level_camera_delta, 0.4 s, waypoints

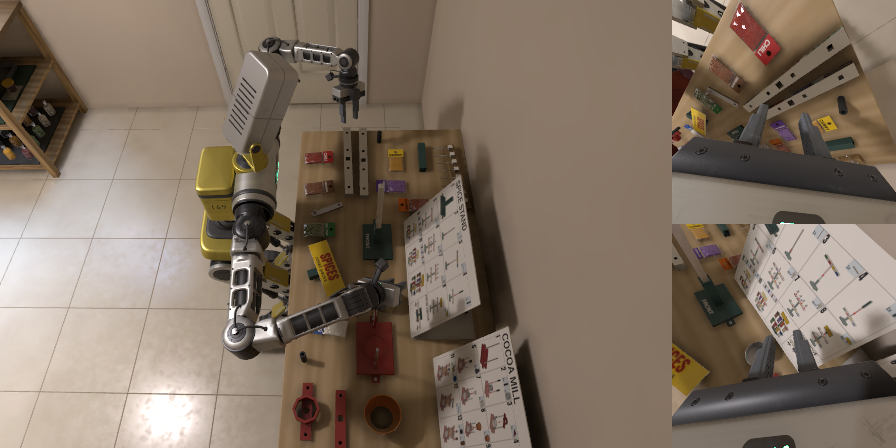R 123 1185 567, 54 66 53, 84 -34 -43, 26. L 3 1228 1252, 0 94 -35, 79 21 57, 44. Base. Camera 1402, -3 84 54, 100 4 0

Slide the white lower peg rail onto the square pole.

R500500499 L493572481483542480500 B500500500
